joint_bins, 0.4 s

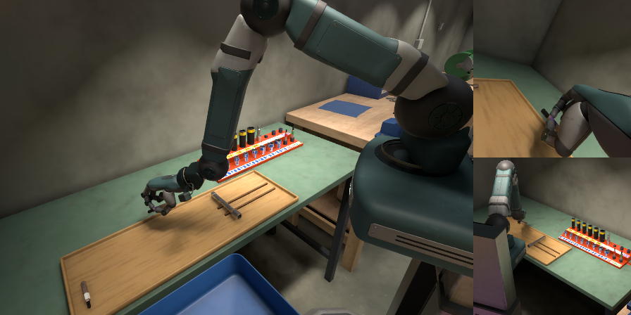R joints -17 55 111 -42 17, 628 196 77, 27 27 -92, 95 4 29, 1, tips 18 35 106, 19 56 107, 6 45 64. Torso joints 758. Base. Camera 147 557 554, 44 -75 -49, -87 -49 -3

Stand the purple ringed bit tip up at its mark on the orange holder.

130 138 135 90 179 0 128 128 128 128 128 128 128 128 128 128 128 128 128
